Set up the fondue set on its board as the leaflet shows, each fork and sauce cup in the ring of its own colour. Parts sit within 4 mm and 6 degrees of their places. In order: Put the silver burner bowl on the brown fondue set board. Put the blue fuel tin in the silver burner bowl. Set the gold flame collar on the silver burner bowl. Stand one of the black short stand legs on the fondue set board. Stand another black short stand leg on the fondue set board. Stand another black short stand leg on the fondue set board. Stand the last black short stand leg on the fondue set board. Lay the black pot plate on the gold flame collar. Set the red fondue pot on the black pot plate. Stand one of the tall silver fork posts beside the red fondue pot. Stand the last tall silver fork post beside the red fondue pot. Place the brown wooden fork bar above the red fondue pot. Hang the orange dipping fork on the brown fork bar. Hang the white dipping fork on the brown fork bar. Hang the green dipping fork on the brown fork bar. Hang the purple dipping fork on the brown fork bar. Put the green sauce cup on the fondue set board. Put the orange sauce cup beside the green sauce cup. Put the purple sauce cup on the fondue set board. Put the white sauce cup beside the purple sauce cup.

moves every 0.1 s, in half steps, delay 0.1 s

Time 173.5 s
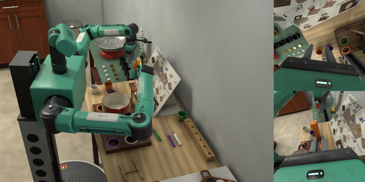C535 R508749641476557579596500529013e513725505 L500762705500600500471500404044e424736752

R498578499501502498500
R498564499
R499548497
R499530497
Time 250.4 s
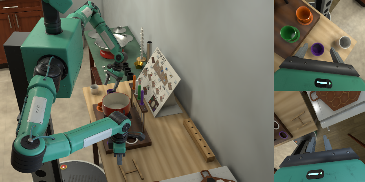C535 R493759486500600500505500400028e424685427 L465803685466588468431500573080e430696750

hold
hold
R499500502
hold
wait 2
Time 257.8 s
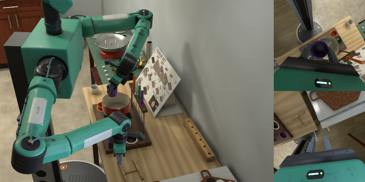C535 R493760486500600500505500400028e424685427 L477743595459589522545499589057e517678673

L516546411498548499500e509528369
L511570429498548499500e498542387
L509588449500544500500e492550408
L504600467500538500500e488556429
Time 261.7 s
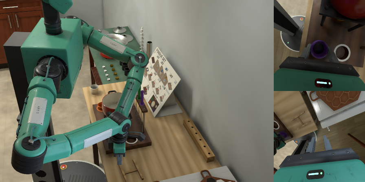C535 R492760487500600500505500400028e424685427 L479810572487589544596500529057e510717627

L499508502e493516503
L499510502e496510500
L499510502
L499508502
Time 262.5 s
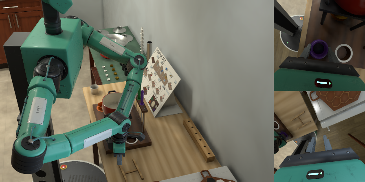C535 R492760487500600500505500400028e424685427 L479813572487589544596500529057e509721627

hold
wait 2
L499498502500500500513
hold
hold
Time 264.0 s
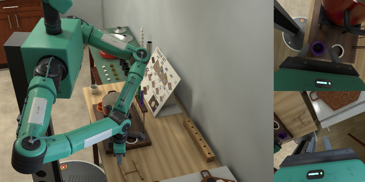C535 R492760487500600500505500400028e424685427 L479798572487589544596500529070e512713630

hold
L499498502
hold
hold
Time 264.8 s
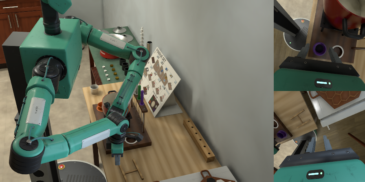C535 R488760487499600501505501400028e420685427 L474795572486589544596500529070e509711630

B464500500
B478500500
hold
hold
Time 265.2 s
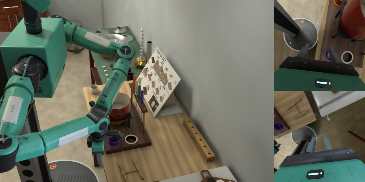C535 R471759487501600500505500400028e405685428 L458793573488589544596499529070e494711631

L508502503
hold
hold
hold
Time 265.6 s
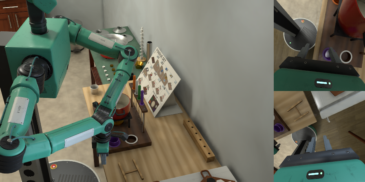C535 R475760487500600500505501400028e406685428 L461794573486589544596500529070e495711631

hold
hold
hold
hold
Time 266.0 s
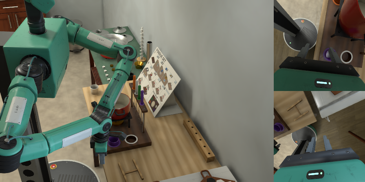C535 R474760487500600500505501400028e406685428 L460794573487589544596500529070e495711631

L485492505500490496510
L470484510498478492500
L458480518499462487500
L450478527501446484500
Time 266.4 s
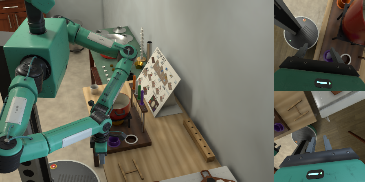C535 R474760487500600501505501400028e406685428 L456792574485590542591496540080e495711632

L449482536502438482500
L454488540503436483500
L460494545505434484500e504508554
L464498546504434486500
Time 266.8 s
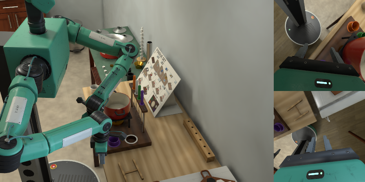C535 R474760487500600500505500400028e406685428 L446789582479591535563485577080e496713642

L467502548504434486500
L471504550505434489500
L475508551505434489500
L479510553505434489500
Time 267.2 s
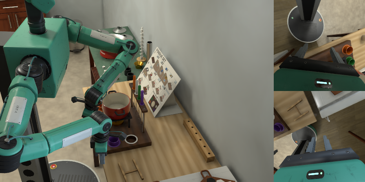C535 R474760487500600501505501400028e406685428 L440790592472593525516478596080e495716657

L479512553504434490500
L481512552504434490500
L485514554505434492500
L486516555505434492500
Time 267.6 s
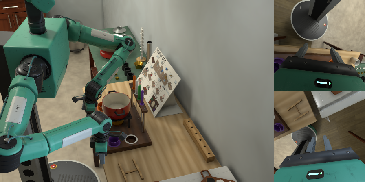C535 R474760487500600501505501400028e406685428 L436793603470594513466476591080e491720676

L486516555505434492500
L486516555504434490500
L485516557504434490500
L486516555505434492500
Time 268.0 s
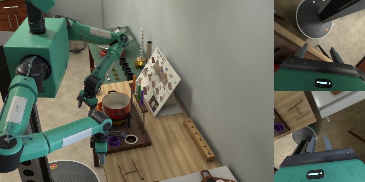C535 R474760487500600501505501400028e406685428 L434796615472596501425478562080e481723697

L488516556505434492500e432502585
L489516555505434492500
L486516555506434499500
L484514556506436509500
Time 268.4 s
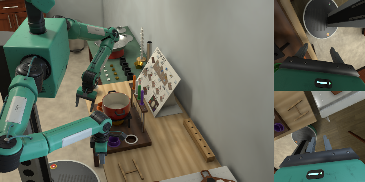C535 R474760487500600501505501400028e405685428 L431800627479597492403481517080e465724717

L483514558507438516500
L484516556507436519500
L484516556506436520500
L484514556506438520500
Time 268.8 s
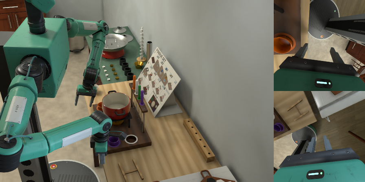C535 R474760487500600500505500400028e406685428 L428804639473595485410469469080e448720732

L485512557506438520500e437454543
L488510554506436520500
L490510553506436520500
L489510555508438521500
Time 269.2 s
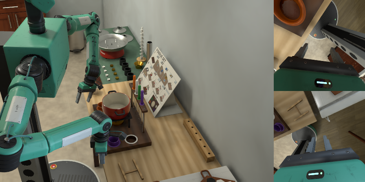C535 R474760487500600500505500400028e406685428 L425806651467591475441459430080e433710743

L492508554507438523500
L495508553507438523500
L498506556507438523500
L501504555507438523500
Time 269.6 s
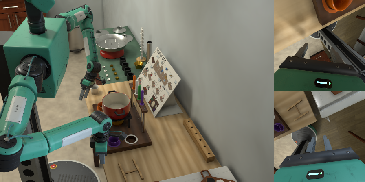C535 R474760487500600500505500400028e406685428 L424808663466587463487457410080e420701749

L504504554507438523500
L505502555507440523500
L508498555507440526500
L513496555507438526500
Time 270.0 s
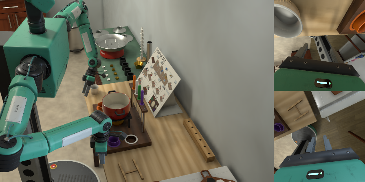C535 R474760487500600500505500400028e406685428 L425809675471583453537464414080e412692751

L518492554506440528500
L521488556505442529500
L529484556505440529500
L534482555505442529500
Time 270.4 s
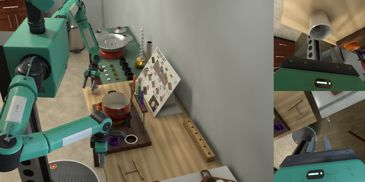C535 R474760488500600500505500400028e406685428 L430807688477580444577480440080e406686752

L533480545503454525500
L528482534501466522500
L519486522500478514500
L511492512500488507500
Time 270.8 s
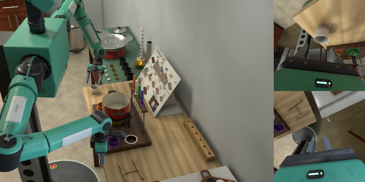C535 R474760488500600500505500400028e406685428 L437804697481577439595497468080e403682752

L504496505501496503500
hold
hold
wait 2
L497500498
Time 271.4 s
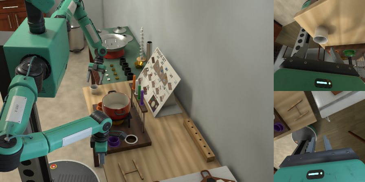C535 R474760488500600500505500400028e406685428 L438803698481576438596500471080e403682752

L496500495
hold
L498498499
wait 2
L499514497500498500500
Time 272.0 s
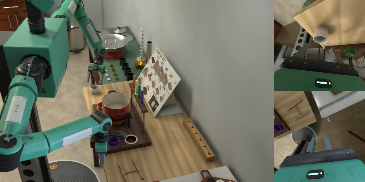C535 R474760488500600500505500400028e406685428 L438803697481576438596500471080e403682752

L499530494
L498542496
L498544499501500498500
L500532500
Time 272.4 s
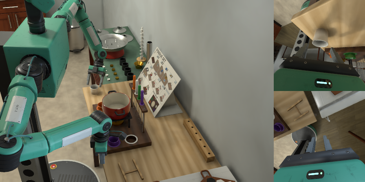C535 R474760487500600500505500400028e406685428 L438809697482576438596500471080e407686752

L498516499
L498506499
hold
hold
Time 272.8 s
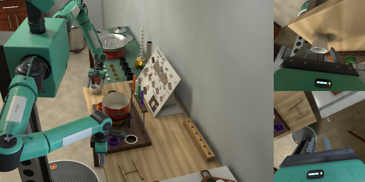C535 R474760488500600500505500400028e406685428 L438814697482577438596499472080e409689752

L499498502500500500473
hold
hold
hold
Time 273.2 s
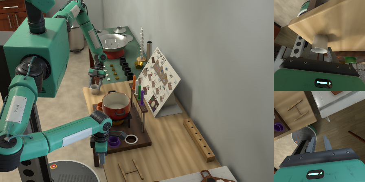C535 R474760488500600500505500400028e406685428 L438814697482577438596499472057e409689752

hold
L498498499500500500496
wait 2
L498484496501502498500
L496464495501504498500
L497436489503510495500
L499414478504516493500
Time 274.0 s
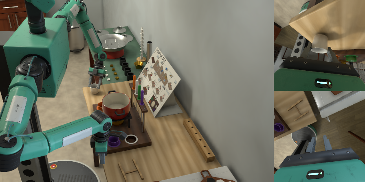C535 R474760488500600500505500400028e406685428 L438810696482577439595499470057e407687752

L505406465505522492500e456458503
L513406456508526491500e461472499
L521412447508528491500
L523422441508530491500
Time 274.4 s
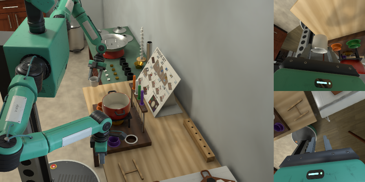C535 R474760488500600500505500400028e406685428 L440791689478581446589495455057e398678752

L530430434506532490500
L538438429505534492500
L540446426507534493500
L543452423508532491500
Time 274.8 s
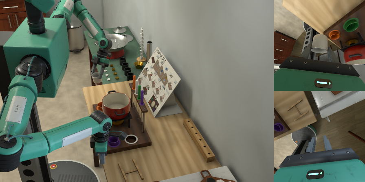C535 R474760487500600500505500400028e406685428 L446775676472586457576492435057e402680752

L546458420508532491500
L547462418507534493500
L549466418507534493500
L552472414507534493500e639546448
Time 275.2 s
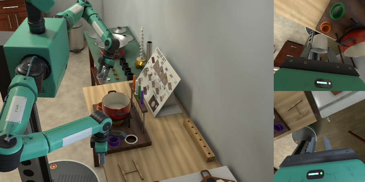C535 R474760488500600500505500400028e406685428 L457766658468590471556493418057e424693749

L552476414507532493500
L553478415507532493500
L553480415507532493500
L553482415507532493500
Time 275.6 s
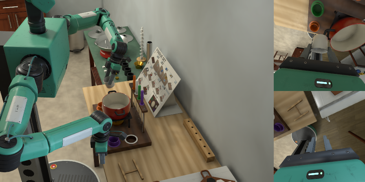C535 R474760487500600500505500400028e406685428 L469760640468593484534496406057e453702735

L553484415507532497500
L553486415505534503500
L552488414504534505500
L550492416506536506500
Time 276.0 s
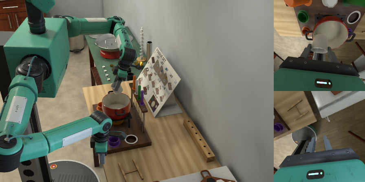C535 R474760487500600500505500400028e406685428 L481757621467594498509501400057e477705713

L549496418505538508500e568496377
L550500416505538508500e560486375
L550508416506540509500e554468369
L548518419506542509500e546458363
